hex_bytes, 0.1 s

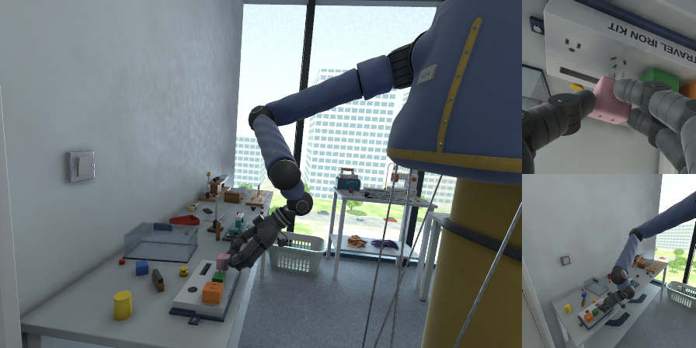R -61 367 704, -72 70 -1, 16 15 -98, 21, tips 0 -23 177, 15 13 175, -15 28 179. Base. Camera 464, 1 15 99, 100 -7 0

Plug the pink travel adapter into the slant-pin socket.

82880E8158118097F8F62800800800800800800800800800800800800
